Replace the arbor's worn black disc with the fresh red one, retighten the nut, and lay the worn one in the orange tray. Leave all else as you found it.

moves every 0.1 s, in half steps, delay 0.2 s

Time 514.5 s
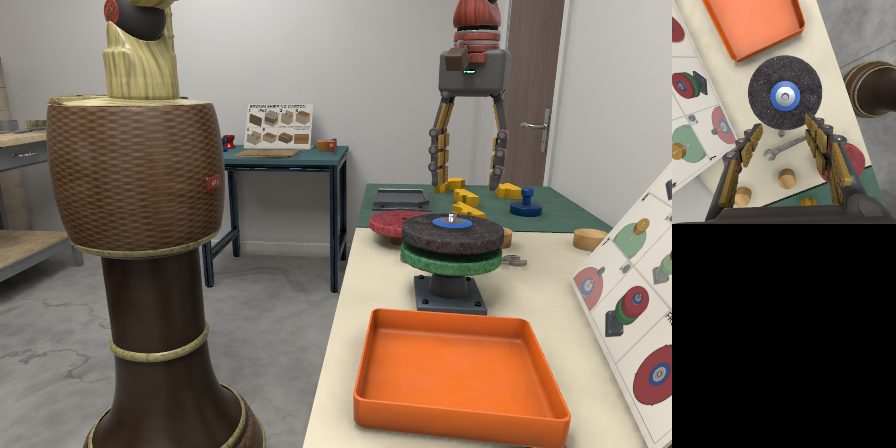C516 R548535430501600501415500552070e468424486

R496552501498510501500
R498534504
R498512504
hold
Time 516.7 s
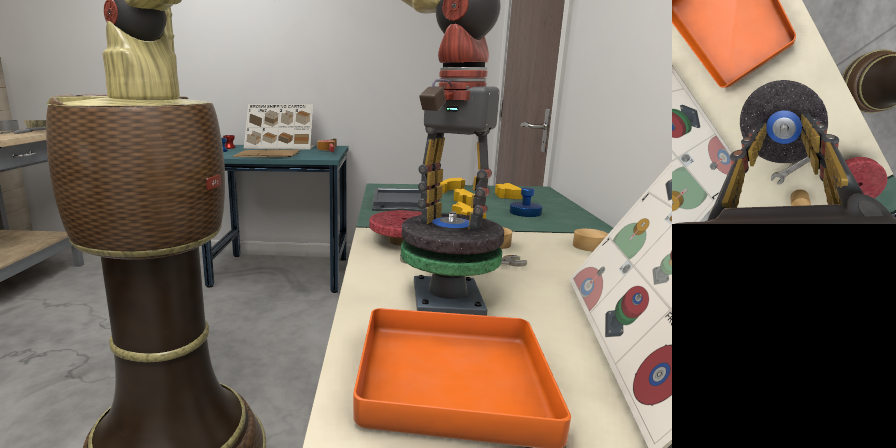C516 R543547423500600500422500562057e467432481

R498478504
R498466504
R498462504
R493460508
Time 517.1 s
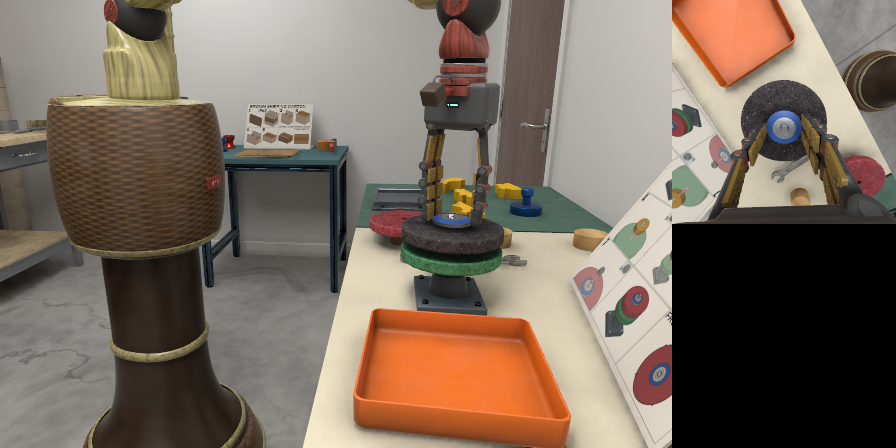C516 R543545423500600500422500562056e467431482

R489456516
R476462535500498500500
R458480564
R445492584500498500500
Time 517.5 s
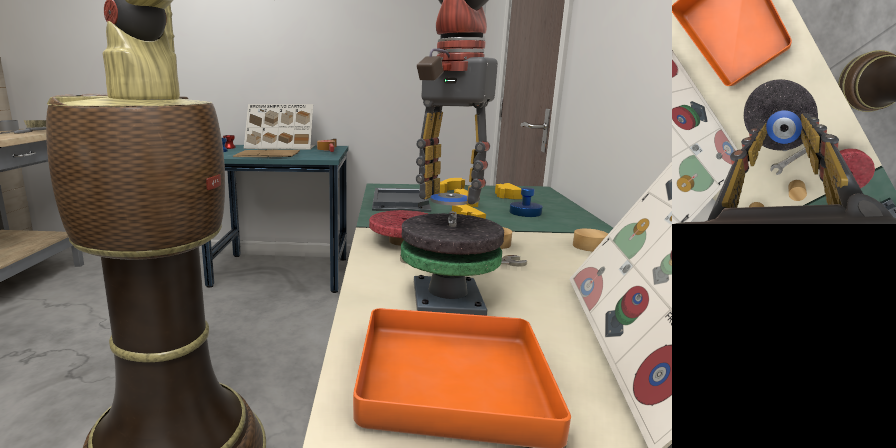C516 R542537425501600500422500562056e465424483

R442494589500496500500
R440496587
R442502586502498503500
R451524572502498503500
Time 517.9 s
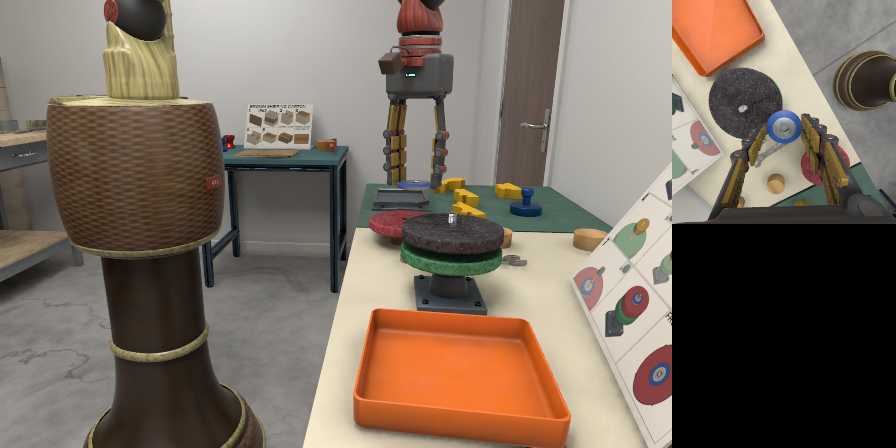C516 R528536445502600499420502560056e457404494

R469558548501496502500
R483586528
R493598510501498502500
R498596501500498500500
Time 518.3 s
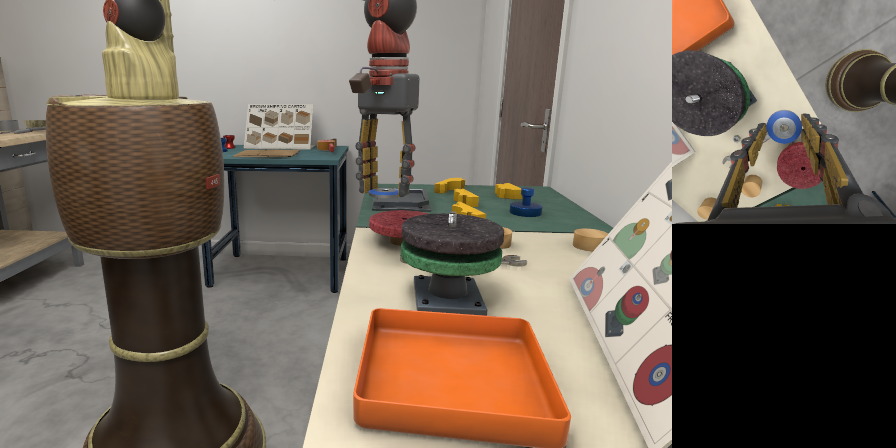C516 R521545456500600500419500558056e456402498

R496594501499498498500
R495582504498498497500
R497564502499498498500
R498544501499498498500
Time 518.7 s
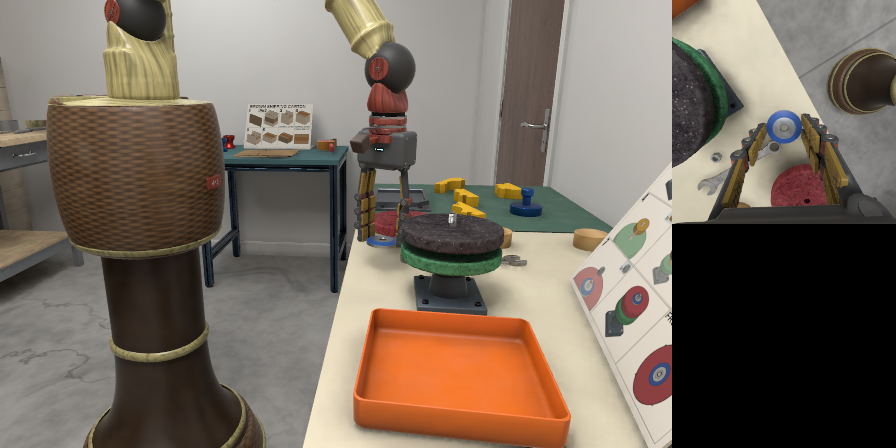C516 R521567456499600501418499557056e463417494

R498526501
R498512501
hold
hold
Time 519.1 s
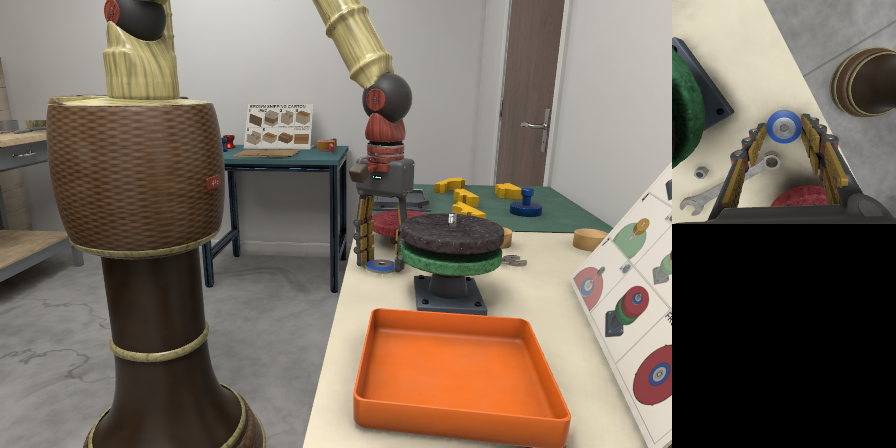C516 R521577456500600500417500556056e465425492

R498500504500500500512
hold
hold
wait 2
R498496501
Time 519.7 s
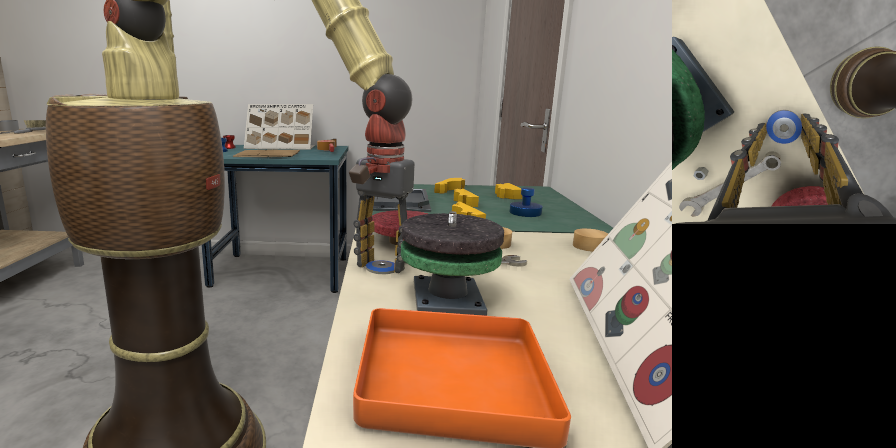C516 R521577456500600500417500556056e466425492

hold
R498496501
R497494502
R498476501
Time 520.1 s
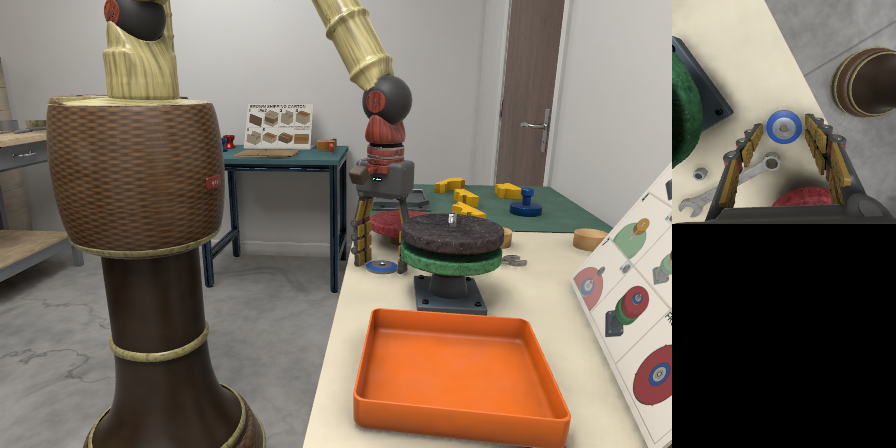C516 R521577456500600500417500556068e466426492

R498456501499500498500
R494454502493500490500
R491466502487500482500
R488478501484502475500
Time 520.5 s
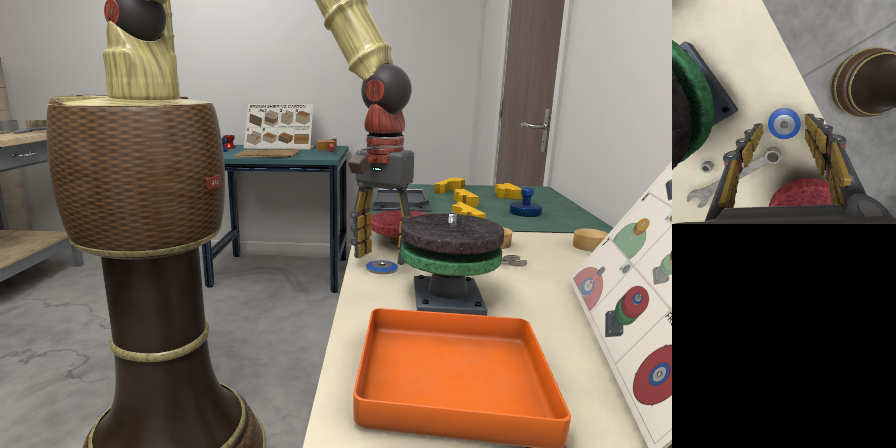C516 R521572456502600499417502556068e464422493

R489482498481502472500
R488486497478502471500
R490486497478502471500
R490486497478500471500
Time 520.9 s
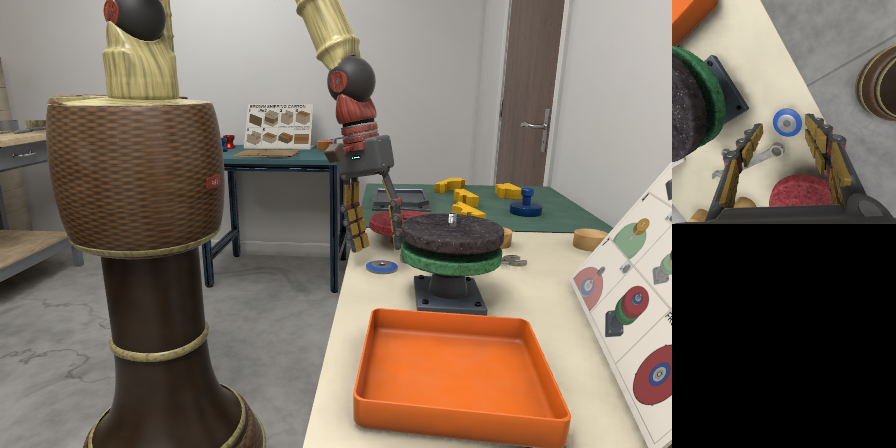C516 R518567455523596484421528555068e456411497

R491484494478500471500
R491484492478502471500
R493486490477502470500
R496486491477502470500
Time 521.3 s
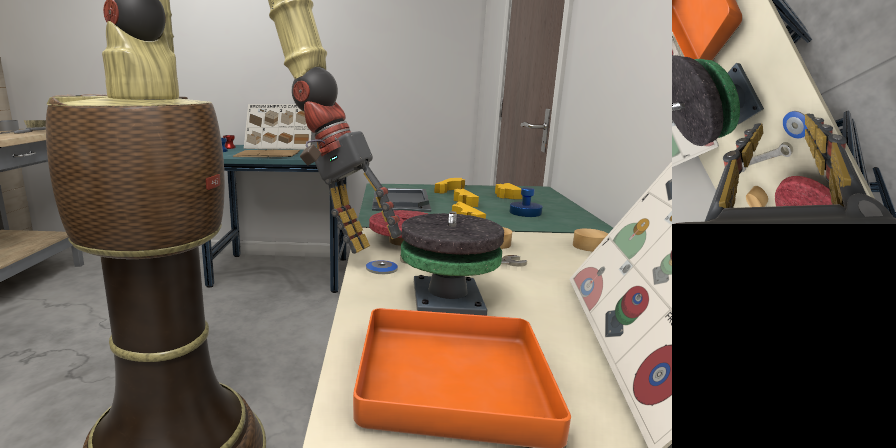C516 R517565454541586471429550550068e452410499

R497484490477502472500
R497484490477502472500
R496486491477502470500
R497486490477502470500
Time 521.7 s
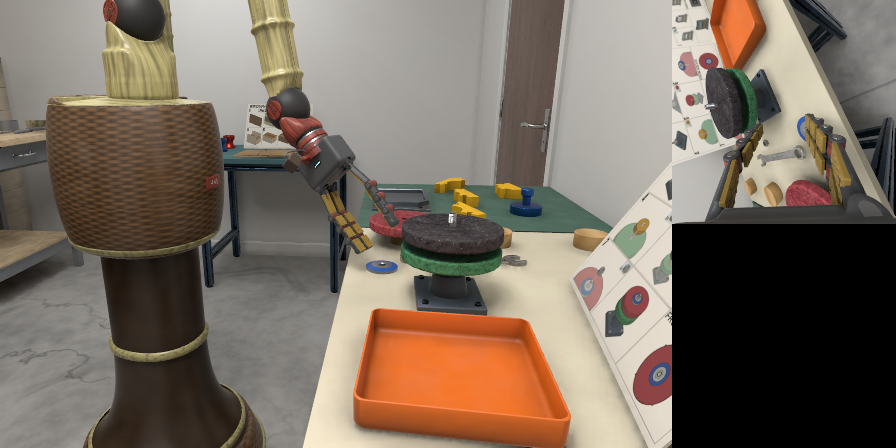C516 R516561451560567456446574539068e450415500

R500484487477502470500
R504484485476502471500
R504486485476502471500
R505484484477502470500
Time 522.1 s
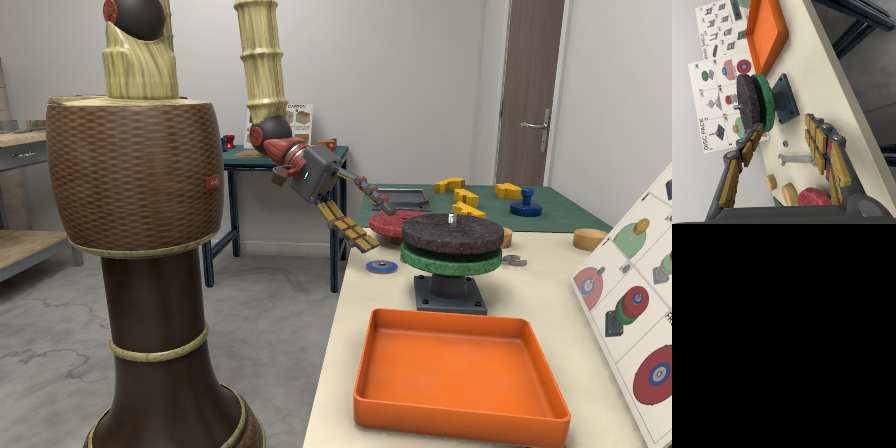C516 R516559449570547447462588528068e450422498

R505484484478502471500
R505484484478502471500
R505486486481502474500
R503490490486502481500
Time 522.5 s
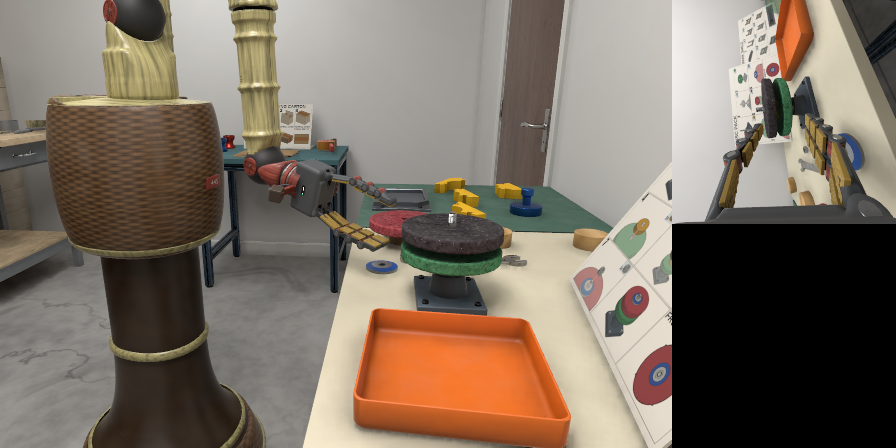C516 R518555444577518439486598511068e451439496

R501492494490500487500
R499494498494500492500
R500494500496500495500
hold
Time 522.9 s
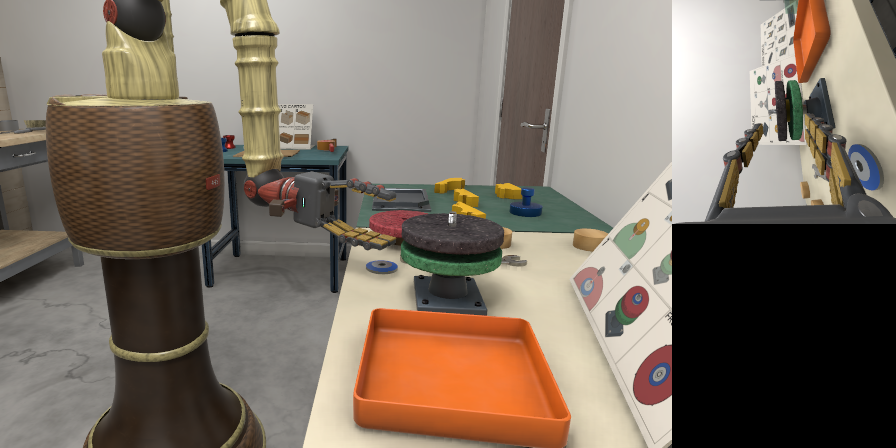C516 R518554443578506438496600504068e452446495

hold
hold
R502496499500500500460
R505496496
R506494495
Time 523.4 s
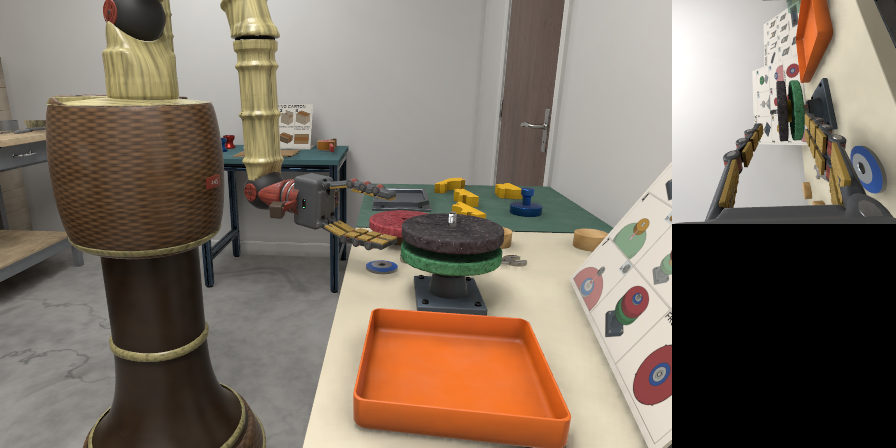C516 R519554443578504438497600503068e452448494

R506494495
R506496495
R506496495
R506494495
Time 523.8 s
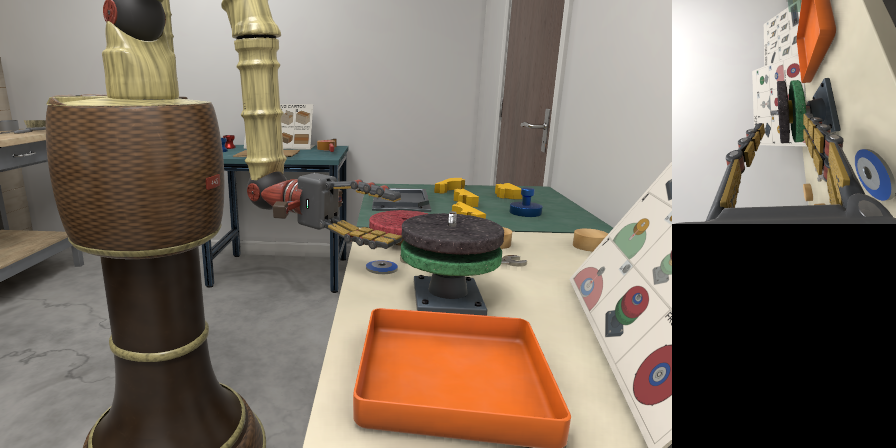C516 R521554441578504438497600503057e452448494

R508494497
R508496497
R506496495
R506496495
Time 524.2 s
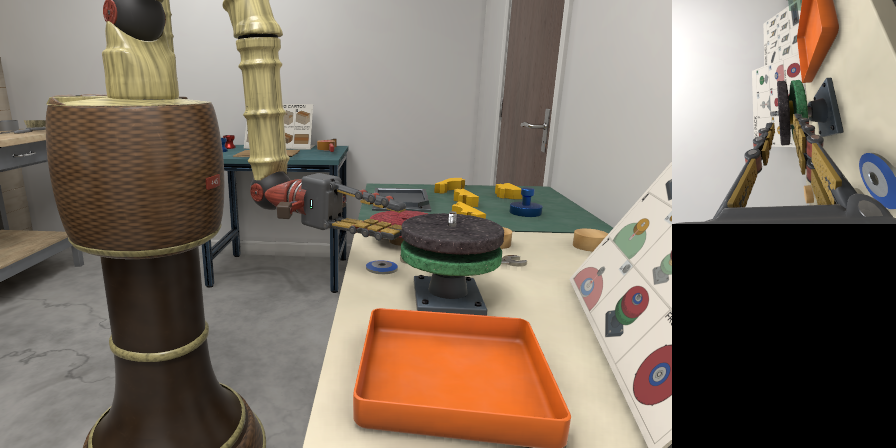C516 R522554440578504438497600503028e453448494

R506496495
R505496496
R505496496
R503494498
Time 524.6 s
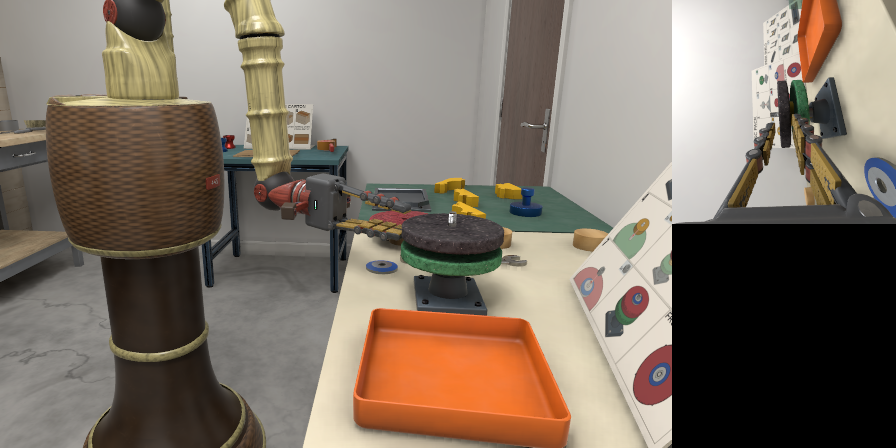C516 R524553438578504438497600503028e453448493

R502492499
R502490499
R501490502
R503490500
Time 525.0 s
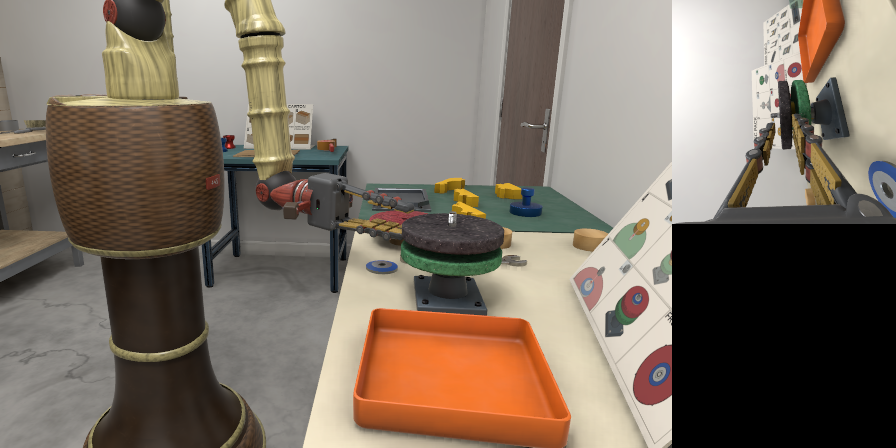C516 R525553437578504438497600503029e453448493

R502492499
R503494498
R506494495
R508496494
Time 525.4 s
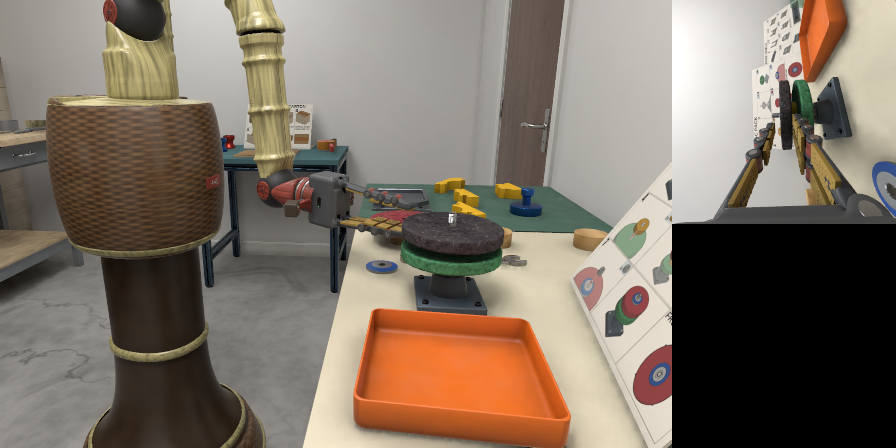C516 R526552437578504438497600503029e453447493

R510496493
R506494495
R502494499
hold
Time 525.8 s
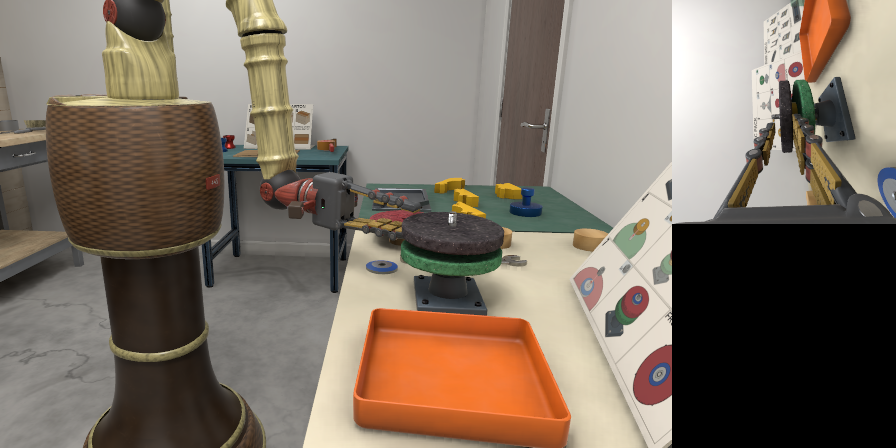C516 R528552436578504438497600503029e454448493

hold
R500496500497500500480
R500498500
R501500502500500500500
R501502502
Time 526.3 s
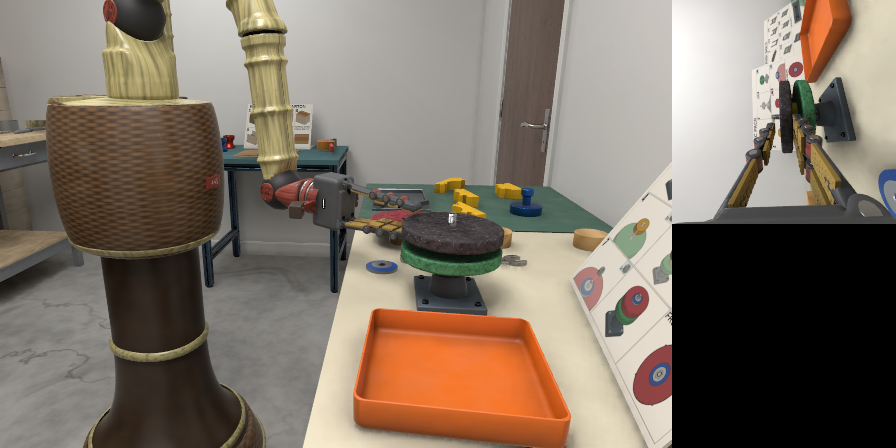C516 R528552435578504438497600502028e454448493

hold
hold
hold
hold
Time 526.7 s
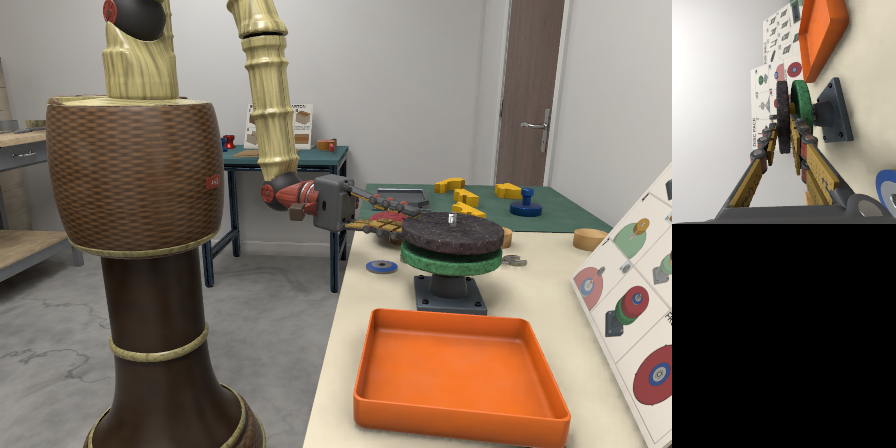C516 R528553435578504438496600503020e454449493

hold
R498494501498500497500
R498494501495500494500
R498492501495500494500
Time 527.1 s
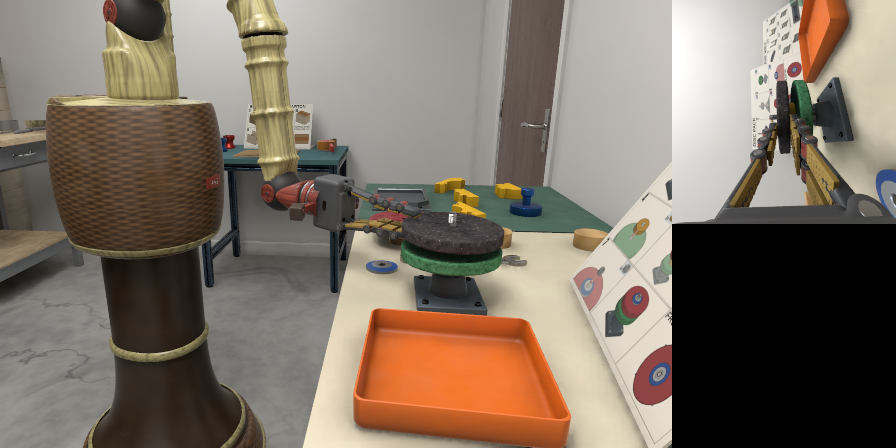C516 R528553435578504438497600502020e454449493

R500490503
R500484503498500497500
R498482501e495500506
R498484501e495498506
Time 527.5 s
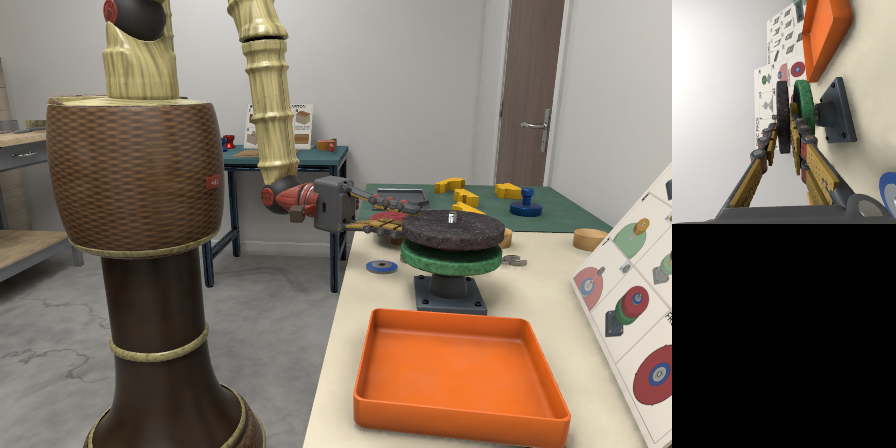C516 R528552435578501438499600501020e454450493

R500484503e498496504
R500484503e500498503
R500486503
R498484501
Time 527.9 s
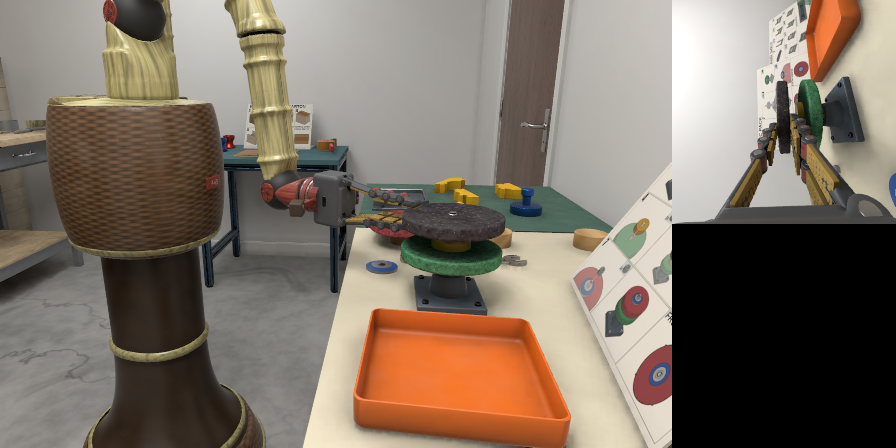C516 R528550435578500438500600500020e453448494

R498484501
R497484502
R498484504
R500484503
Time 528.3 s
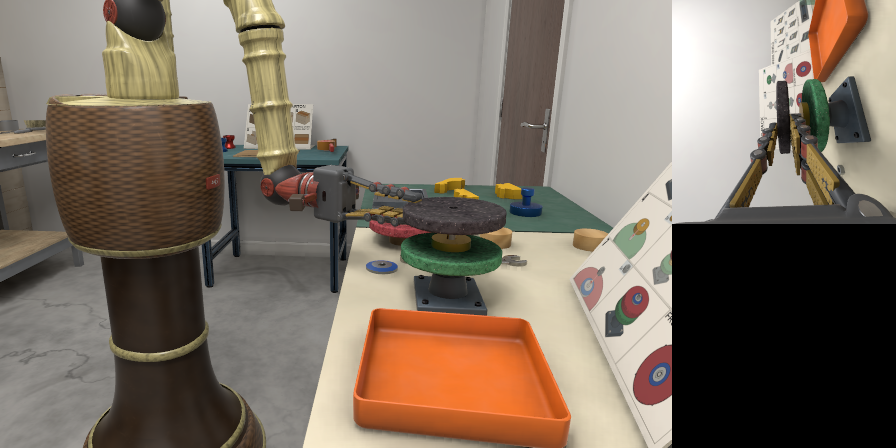C516 R528547435578500438500600500020e452446494

R500484503
R498484501
R497486502
hold
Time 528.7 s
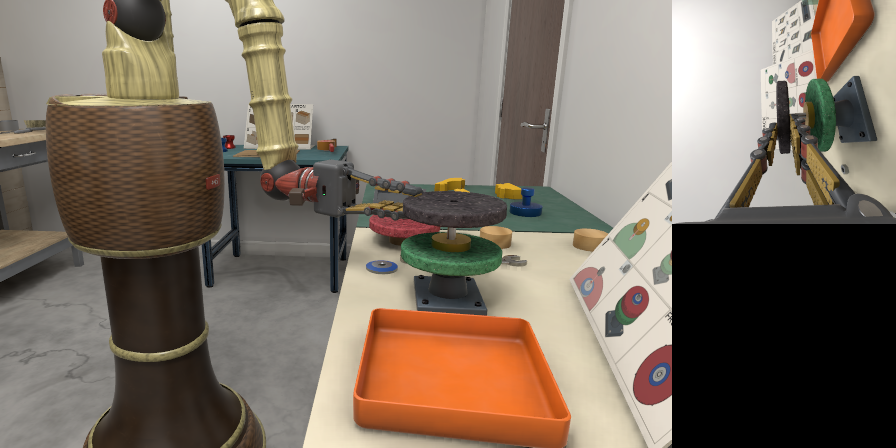C516 R528545435578500438500600500020e452444495

hold
hold
R500476497
R499458488500502500500
R494462459504504505500
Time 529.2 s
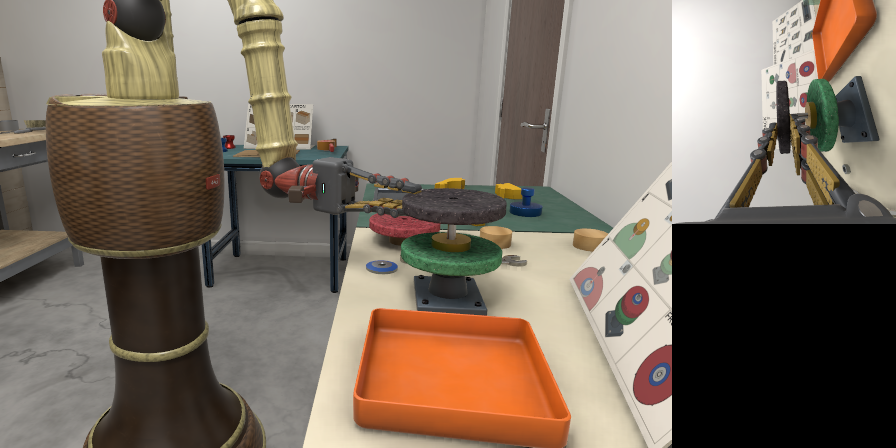C516 R528544435578500438500600500020e451441495

R490482430509508508500
R490494407511510512500
R492500399512512513500
R489508398512512513500
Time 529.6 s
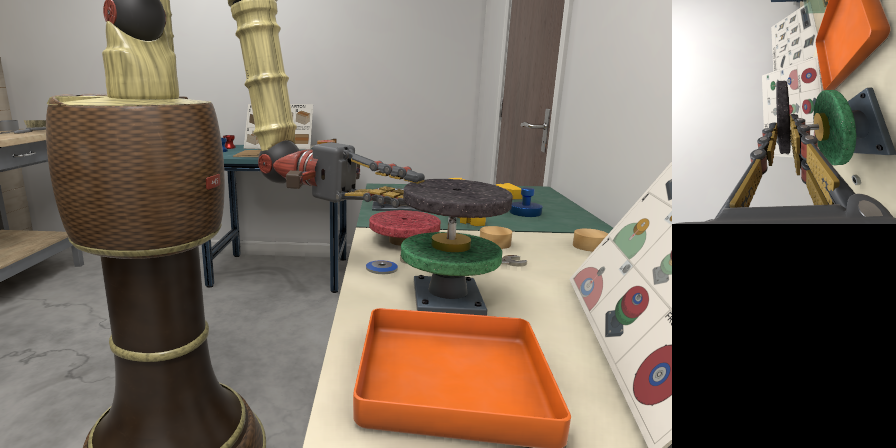C516 R527538427576506436496600504020e448435492

R487514402514512512500
R486522405513512510500
R489526408511512512500
R490536413511510512500
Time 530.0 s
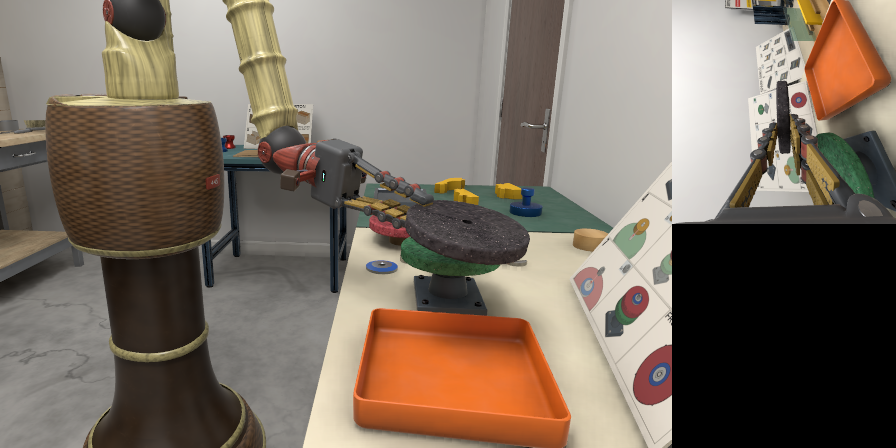C516 R526541403569520431487598515020e445433484

R490540420511510512500
R492548443509508508500
R494552469
R496554491
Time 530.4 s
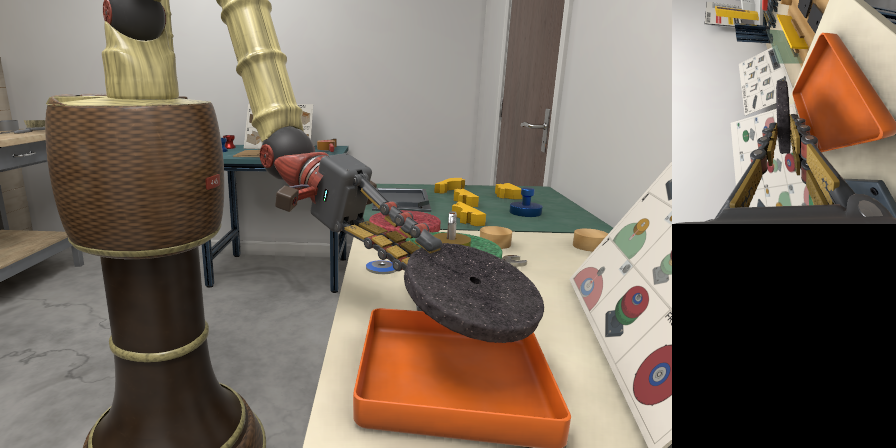C516 R524551381561534428479594526020e445440474

R497548502
R498534507500500500500
R498520507
R500506503
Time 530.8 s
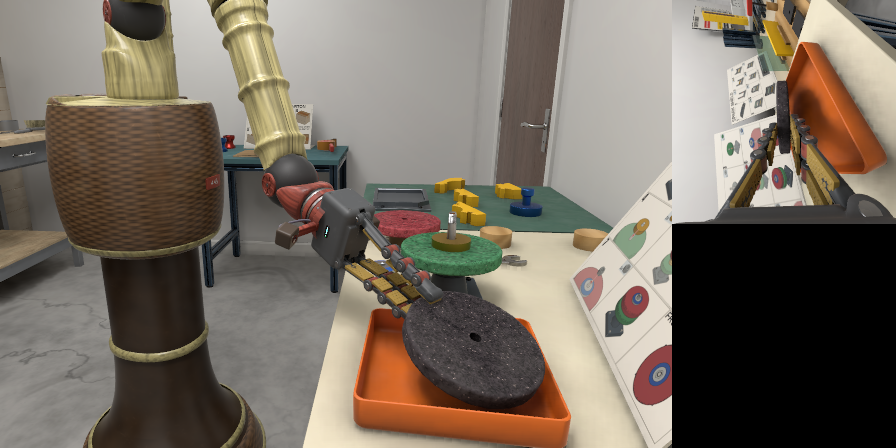C516 R524562378560535428478594527020e446449472

hold
hold
hold
R498496504498500501527
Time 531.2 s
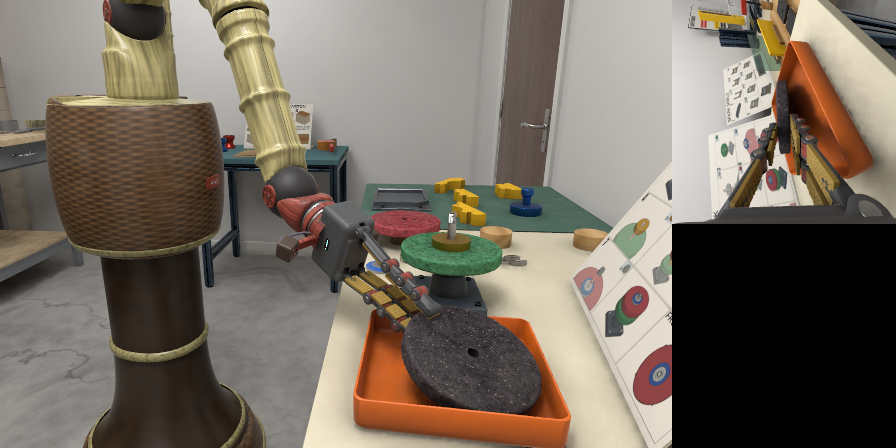C516 R524565378560536428478593528020e446452472

hold
hold
hold
hold
hold
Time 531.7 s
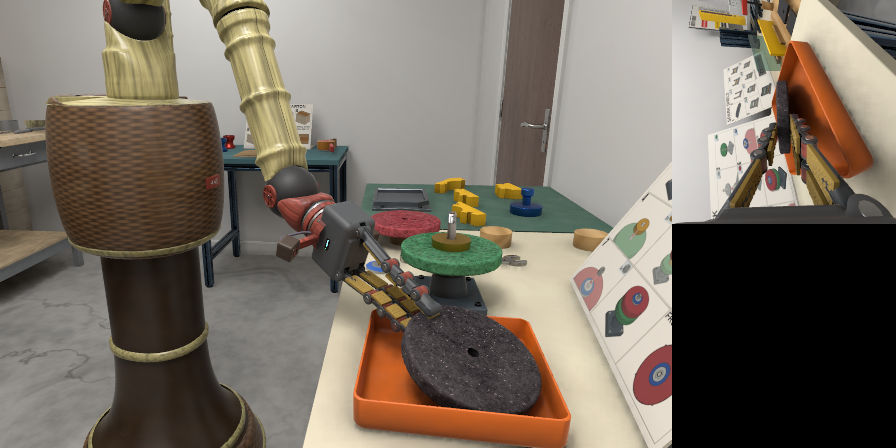C516 R524565379559536428477593527021e446452472

hold
hold
hold
hold
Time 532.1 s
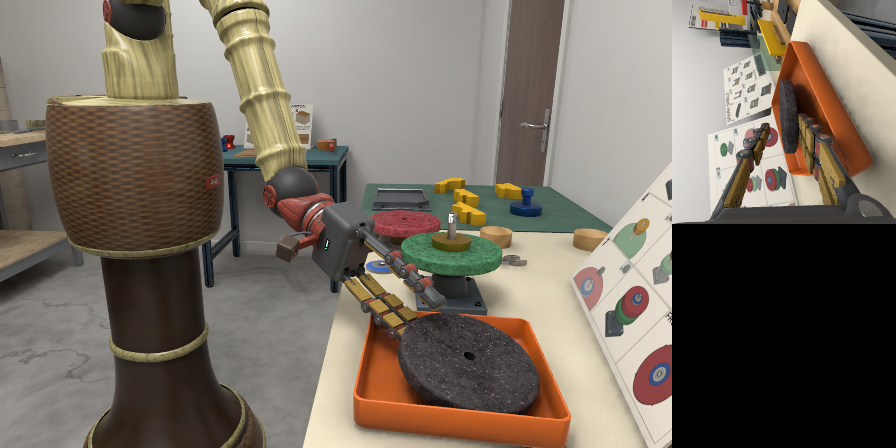C516 R524565379559536428477593527047e446452472

R498496501504500502500
R498498501509500506500
R500500500514500512500
R500504500520500517500
R501504502524500519500
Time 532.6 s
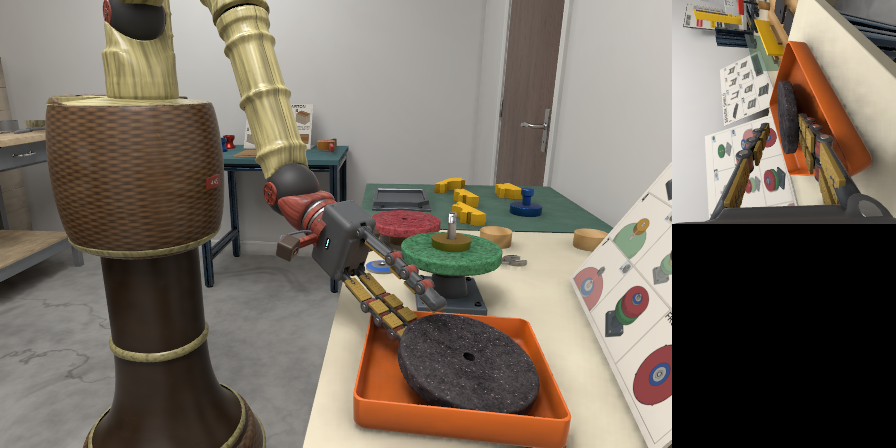C516 R524566378558541430474591532047e446449471

R502506499526500521500
R502508499527500522500
R502508499527500522500
R500508500528500521500
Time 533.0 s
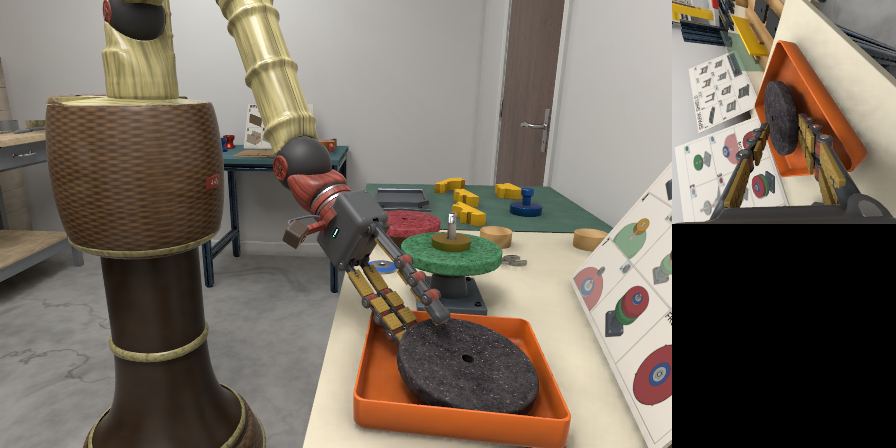C516 R524568378552558437463581545047e447444471

R503506500528500521500
R498504501527500522500
R495502504524500519500
R490498507519500516500
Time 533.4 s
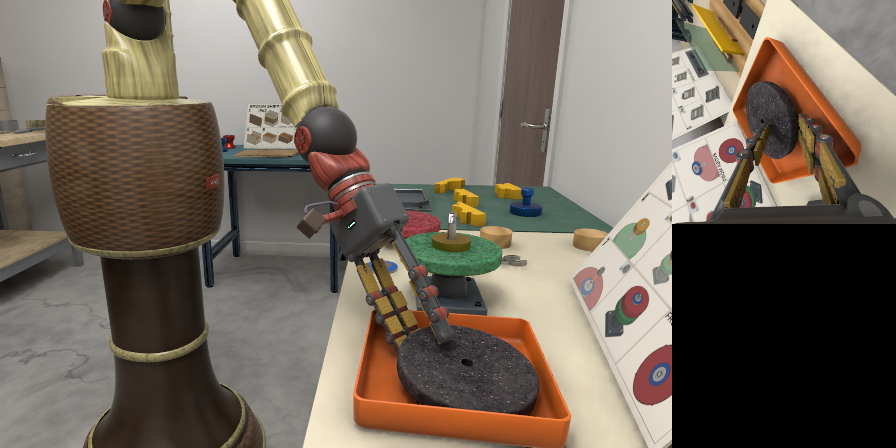C516 R525572377538580454449560562047e450443467

R493496510514500512500
R496494508509500508500
hold
hold
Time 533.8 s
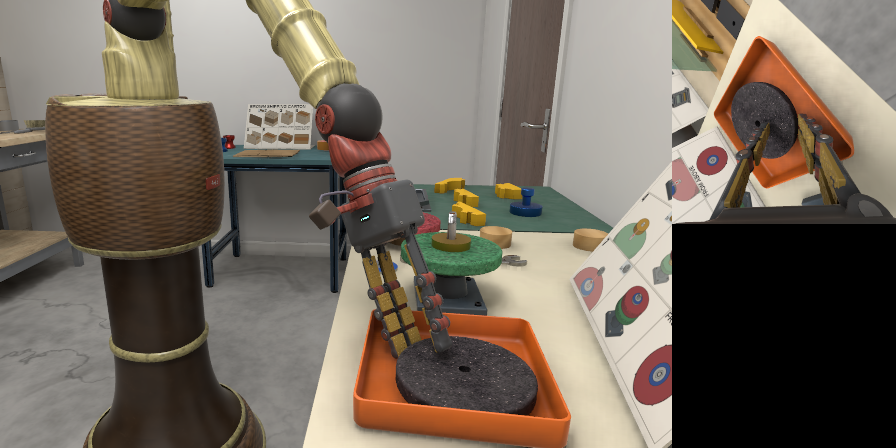C516 R524572378529589464444546569047e451444466

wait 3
R497496502
hold
R497494502
hold
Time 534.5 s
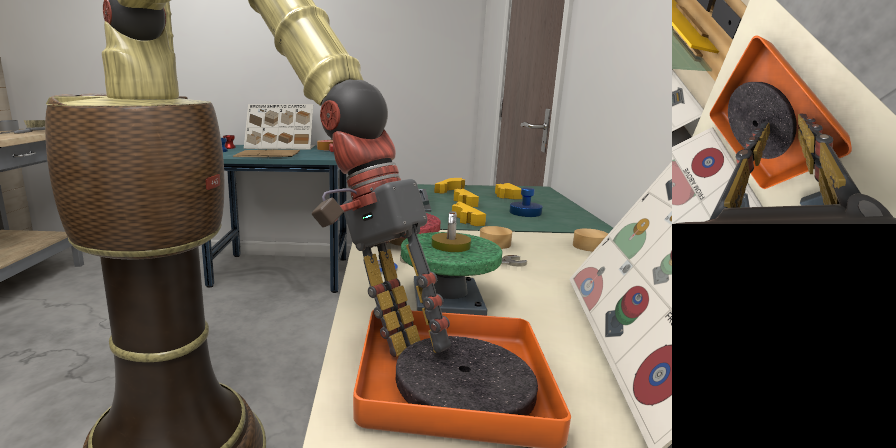C516 R524572378528590466443544569047e451445466

hold
R495474506500500500493
R491448512
R488426521499500498500
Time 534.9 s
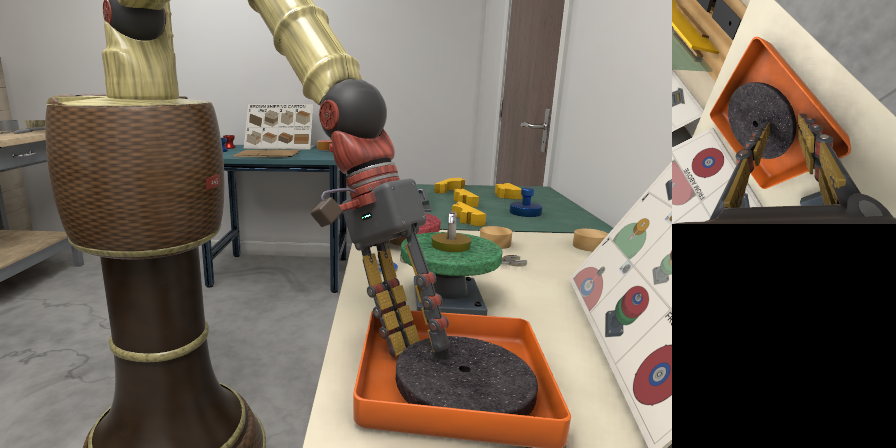C516 R524572378528590466443544569047e451445466

R485424536498498497500
R481444564492496493500
R478470591487494490500
R478488607483492488500
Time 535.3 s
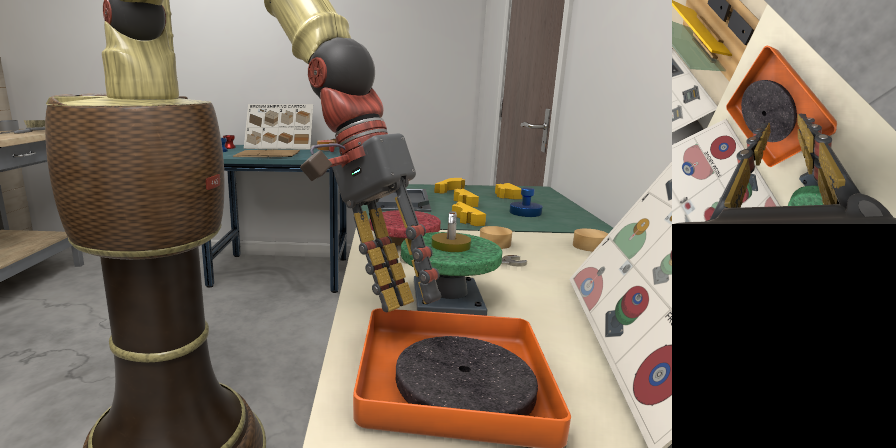C516 R521558384530588464444547568042e448431470

R480488610485490486500
R480492610485492486500
R482494609484492485500
R480500610484490482500
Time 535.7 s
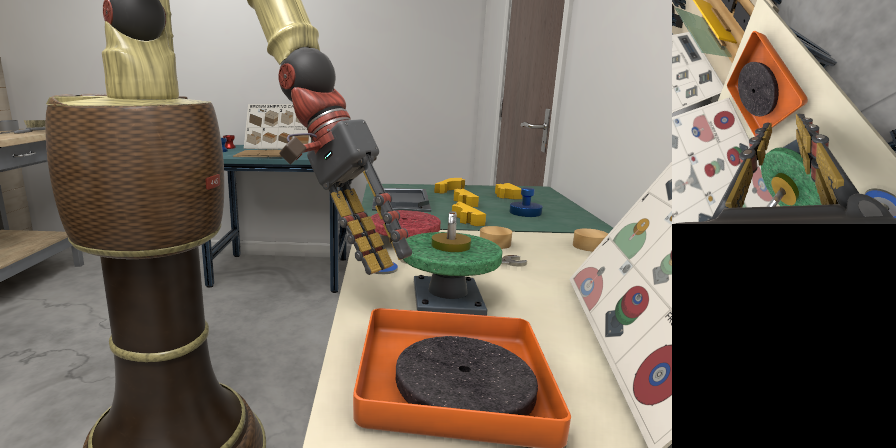C516 R516554410543578455446562557040e444414485

R483500610484490482500
R486502611484490482500
R487502610484488479500
R487504610486486478500
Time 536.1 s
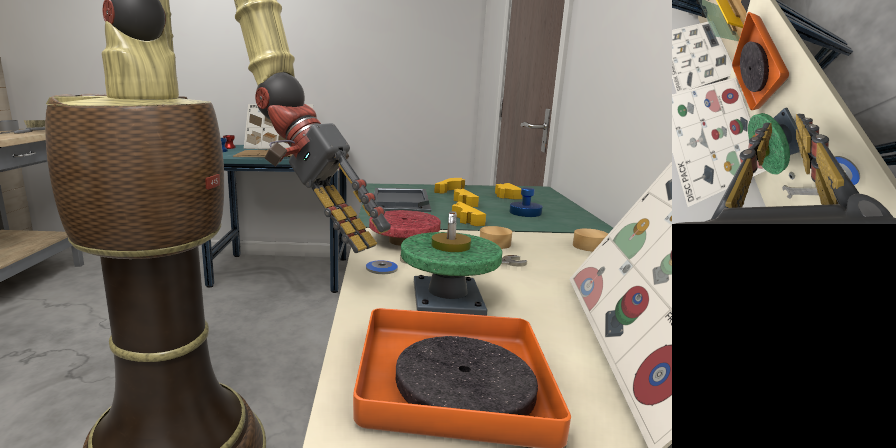C516 R512555430554568450450574546040e442412493

R488506611486484478500
R488506611486482478500
R490510613488480477500
R493510610488478474500
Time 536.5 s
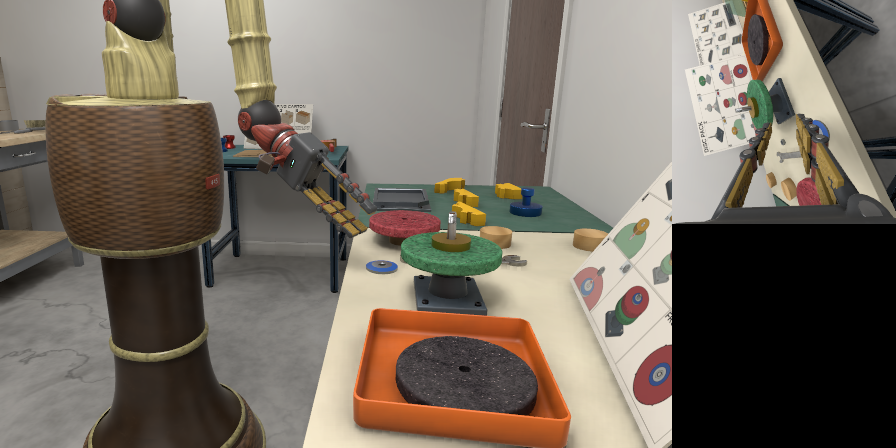C516 R509556455569553450459585533040e444416501

R493514610488478474500
R496518611486478475500
R497518610485478476500
R496518605485480476500
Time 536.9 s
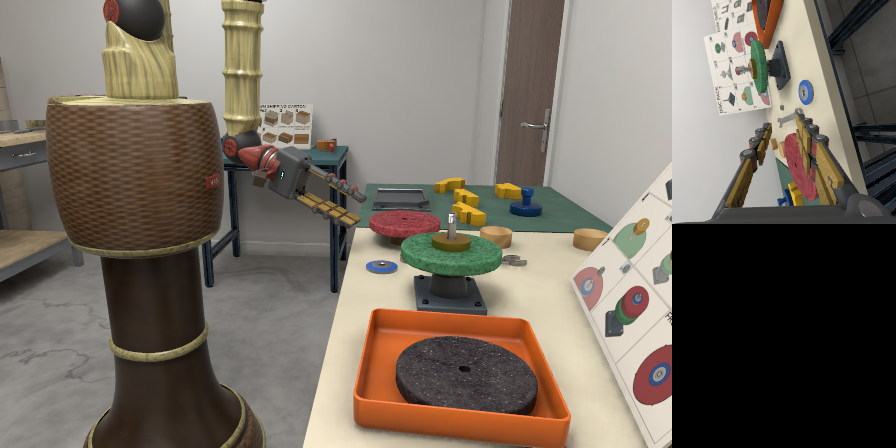C516 R507558479584535457471594519040e447428507

R496518595486484478500
R498516574490488483500e536574538
R498510551493492488500
R499504526495496494500
